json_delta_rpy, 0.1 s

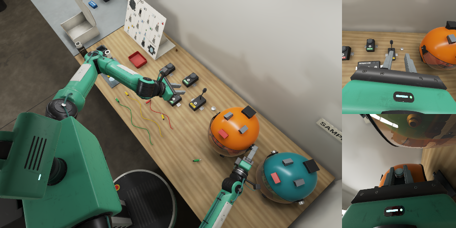R 753 -144 158, 89 46 -1, -1 0 -100, 25. L 576 250 299, 76 0 -65, 0 -100 0, 33. Base. Camera 367 -309 1205, 11 45 -89, 89 -44 -12

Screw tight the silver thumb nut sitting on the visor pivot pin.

{"right": {"position": {"x": 0.7, "y": 0.6, "z": 0.8}, "rotation": {"roll": -0.6, "pitch": 3.3, "yaw": -0.1}, "grip": 0.20}, "left": {"position": {"x": -0.2, "y": -0.5, "z": 0.2}}}
